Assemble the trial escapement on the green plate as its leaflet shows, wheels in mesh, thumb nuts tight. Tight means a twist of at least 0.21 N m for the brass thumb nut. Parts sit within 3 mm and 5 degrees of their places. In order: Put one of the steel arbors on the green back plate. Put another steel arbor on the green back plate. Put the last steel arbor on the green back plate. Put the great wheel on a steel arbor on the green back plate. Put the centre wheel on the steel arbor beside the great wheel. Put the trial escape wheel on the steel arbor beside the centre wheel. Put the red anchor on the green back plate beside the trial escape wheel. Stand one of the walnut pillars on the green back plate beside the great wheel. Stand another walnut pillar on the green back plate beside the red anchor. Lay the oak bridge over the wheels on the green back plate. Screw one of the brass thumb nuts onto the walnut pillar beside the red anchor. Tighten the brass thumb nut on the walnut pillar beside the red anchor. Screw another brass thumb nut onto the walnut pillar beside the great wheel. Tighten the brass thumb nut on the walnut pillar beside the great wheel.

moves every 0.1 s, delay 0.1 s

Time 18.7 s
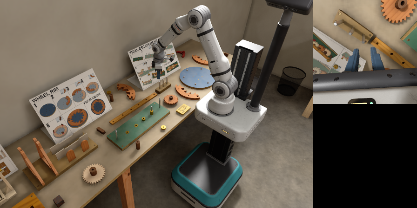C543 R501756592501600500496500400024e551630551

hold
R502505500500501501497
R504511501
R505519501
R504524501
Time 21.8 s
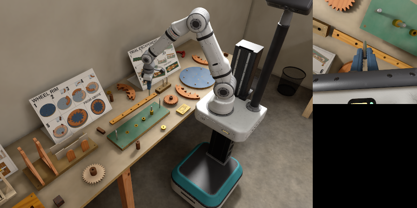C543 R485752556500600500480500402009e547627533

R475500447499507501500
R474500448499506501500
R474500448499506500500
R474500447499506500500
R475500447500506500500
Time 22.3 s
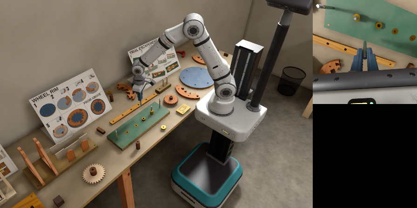C543 R472752529500600500469500405009e540629521

R475499448500507501500
R475499448499507501500
R475500449499506500500
R477505453500506500500
R480511460500507500500
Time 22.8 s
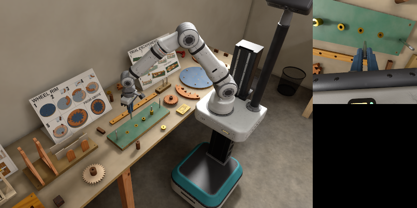C543 R458752499500600500457501410009e532635509

R486518473499508501500
R492522485499507501500
R497519494499505500500
R499513498500503500500
R500506500
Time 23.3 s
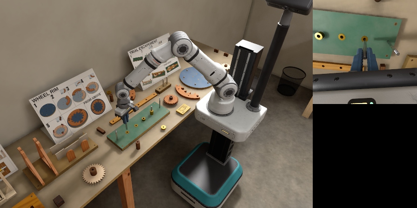C543 R453761488500600500447500415009e524642502

hold
hold
hold
R500505500
R500510501
R500511501
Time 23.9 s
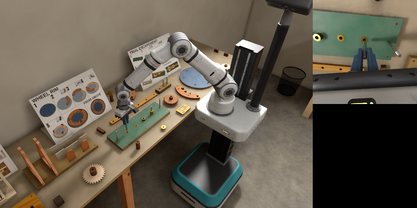C543 R453763489500600500446500416009e523643502

R500509501
R501509500
R500509500
R500510500
R500511500
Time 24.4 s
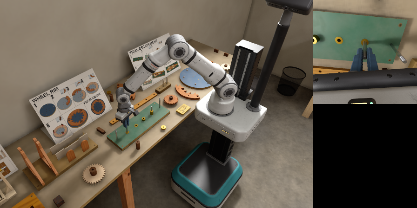C543 R453769489500600500446500416009e521646502

R500510500
R500507500
R500503500
hold
hold
R500500500500500500512
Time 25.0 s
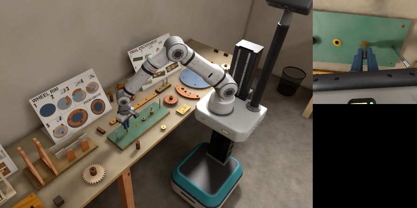C543 R453772489500600500446500416009e519648501

hold
hold
hold
hold
hold
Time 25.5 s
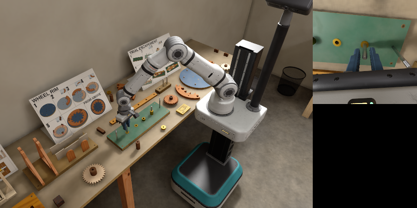C543 R453772489500600500446500416021e519648501

hold
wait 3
R500494500
R500486500
R500478501
R502476503500501500500
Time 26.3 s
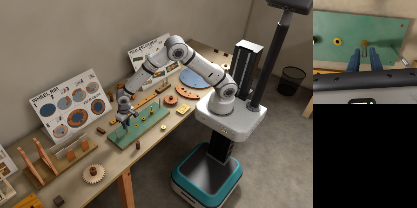C543 R453770489500600500446500416021e520647502

R505481511500503500500
R511489521500505500500
R517495534500507500500
R522497543500509500500
R525497549500511500500
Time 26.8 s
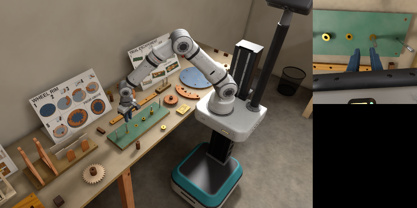C543 R457762497500600500441500419021e526640506

R526497550500512500500
R526497550500511499500
R526497550500511499500
R526497551501511500500
R526497551501511500500
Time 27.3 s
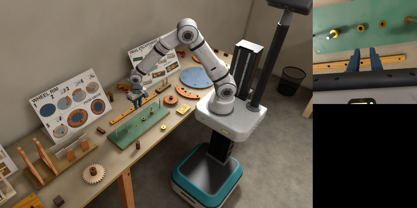C543 R470760522500600500426500433021e534633519

R526497551500511500500
R525497551500512500500
R526497551501512499500
R526497550501511499503
R525497550500511500500
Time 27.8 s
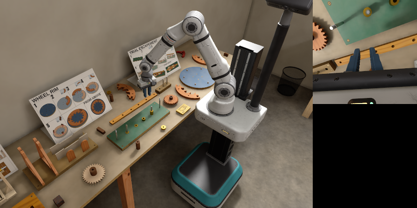C543 R484759549500600500414500449021e542629531

R526497551500511500500
R526497551501511500500
R526497550501511499500
R525497550501512499500
R525497550500512500500
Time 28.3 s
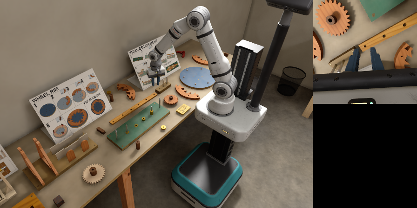C543 R497757575500600500405500467024e549628543

R523497546500510500500
R521499540501509500500
R516504531501507499500
R511508523501505499500
R506510513
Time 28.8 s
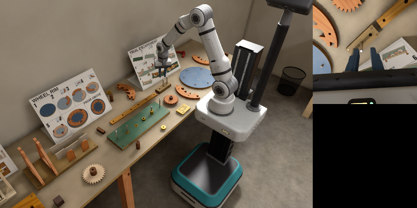C543 R508757597500600500401500485024e554630553

R502509505500501500500
R500505500
hold
hold
R500500500
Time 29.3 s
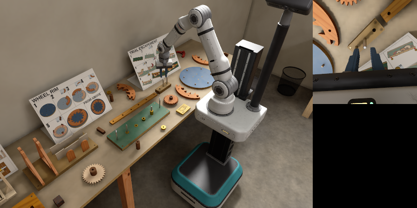C543 R510761600500600500401500487024e553632556

R500501500500500500497
R500506500
R500513499
R500521499
R500525499
R500521500
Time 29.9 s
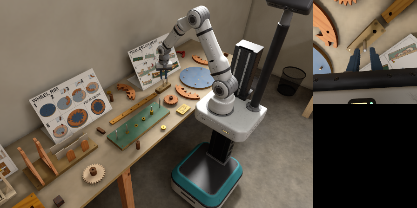C543 R510766600500600500401500487021e551634558

R500514500
R500506500
hold
hold
R500500500500500500479
hold
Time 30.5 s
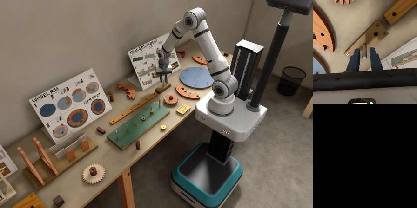C543 R510772600500600500401500487021e548637561

hold
hold
hold
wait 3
R500493500
R500485499
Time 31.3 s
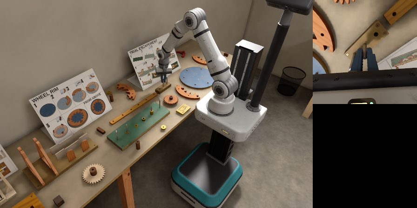C543 R510772600500600500401500487009e548637561

R500472498
R499463496500499500500
R495461489500498500500
R490466479500496500500
R484478465500494500500
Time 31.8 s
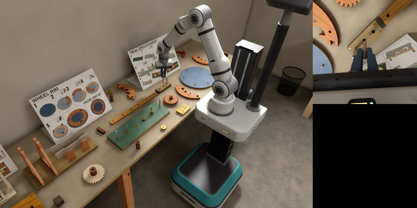C543 R509758598500600500401500486009e554630554

R480489456500492500500
R478497451500492500500
R477499450499491500500
R476500449499491500500
R477500449499491500500
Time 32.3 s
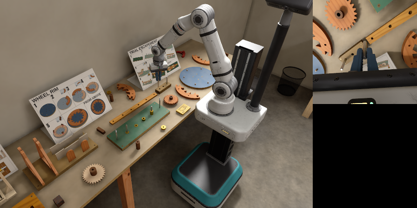C543 R500752579500600501403501475009e553626541

R477500449500491501500
R477500449500491501500
R477500449499491500500
R476500449499492500500
R476500450499492500500
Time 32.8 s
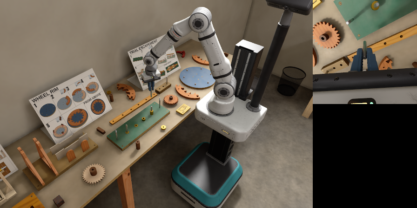C543 R487752550500600501409500458009e549625530

R477500449500491500500
R477499449500491500500
R477499449499491501500
R477500450499491501500
R478502452499491500500
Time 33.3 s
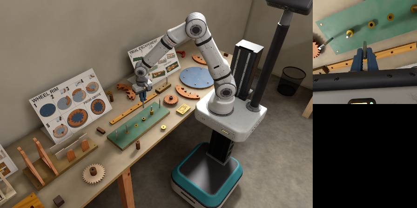C543 R475752523500600501417501444009e542628519

R480509457500490500500
R484517465500490500500
R490523478499490500500
R494524489499492500500
R498519496500494501500
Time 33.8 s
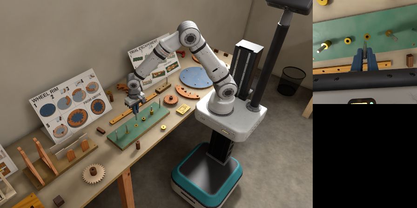C543 R466758503500600500428501430009e533634510

R499512498500497501500
hold
R500502501
hold
hold
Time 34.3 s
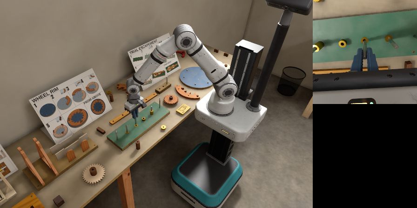C543 R466764502500600500432500427009e529637509

R501502500
R501505500500500499500
R501507500
R500507500
R500508500
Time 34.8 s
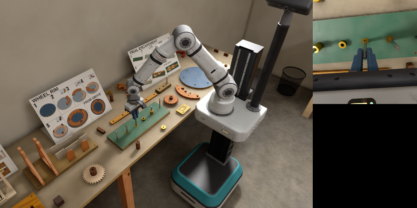C543 R466766502501600500432500427009e528638509

R500509500
R500510500
R500510500
R500508501
R500506500
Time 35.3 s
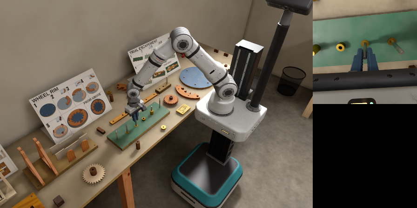C543 R466771502501600500432500427009e525640509

hold
hold
R500500500500499500512
hold
hold
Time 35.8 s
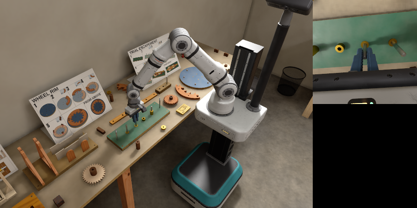C543 R466772502501600500432501426010e524641509

hold
hold
hold
hold
R500493500
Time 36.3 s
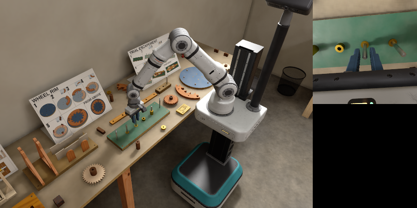C543 R466772502501600500433500426021e524641509

R501486500
R501478501
R502476504
R505481512
R511490523
